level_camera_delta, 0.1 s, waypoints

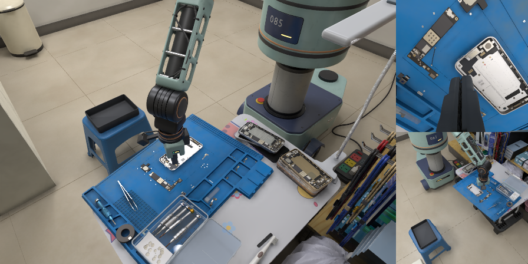R -76 633 490, 0 100 0, -30 0 95, 1. Camera 1083, -1 71 70, 100 1 0

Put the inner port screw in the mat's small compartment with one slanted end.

R530499477500546500499
